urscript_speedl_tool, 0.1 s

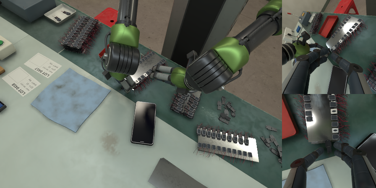R -14 594 427, 23 96 14, 71 -7 -70, 25, tips 0 -21 145, 12 20 147, -12 20 147. L 97 500 397, -59 60 54, 74 67 7, 7, tips 0 13 146, 12 -11 146, -12 -12 146. Camera 621, 7 84 54, 100 -9 0

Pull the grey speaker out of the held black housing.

speedl(in_tool([0.004, -0.002, -0.002, 0.00, 0.00, 0.00]), a=5) # right
rq_move(204) # right
set_thumb([0.000, 0.000, 0.000]) # right
set_index([0.000, 0.000, 0.000]) # right
set_middle([0.000, 0.000, 0.000]) # right
speedl(in_tool([0.000, 0.000, 0.000, 0.00, 0.00, 0.00]), a=5) # left
rq_move(240) # left
set_thumb([0.000, 0.000, 0.000]) # left
set_index([0.000, 0.000, 0.000]) # left
set_middle([0.000, 0.000, 0.000]) # left
